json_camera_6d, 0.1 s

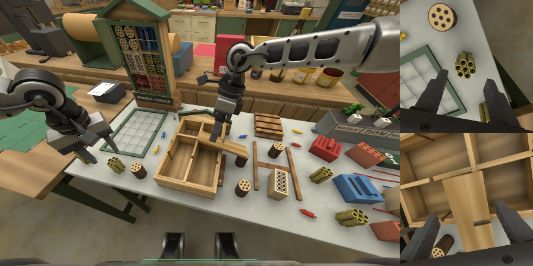R 50 -8 425, -23 79 56, 23 -52 82, 76. L -284 61 396, 0 66 75, -76 49 -43, 50. Base. Head 0 49. Camera 442, 0 -66 -75
{"right": {"position": [0.050, -0.008, 0.425], "rotation": [-0.945, -0.320, 0.069, 0.235, -0.517, 0.823], "gripper": 0.076}, "left": {"position": [-0.284, 0.061, 0.396], "rotation": [0.646, 0.573, -0.504, -0.763, 0.485, -0.427], "gripper": 0.050}, "base": [0.000, 0.000, 0.000], "head": [-0.001, 0.849]}

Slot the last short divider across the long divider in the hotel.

{"right": {"position": [0.052, 0.006, 0.439], "rotation": [-0.941, -0.332, 0.070, 0.236, -0.495, 0.836], "gripper": 0.076}, "left": {"position": [-0.284, 0.061, 0.396], "rotation": [0.646, 0.573, -0.504, -0.763, 0.485, -0.427], "gripper": 0.050}, "base": [0.000, 0.000, 0.000], "head": [-0.001, 0.847]}
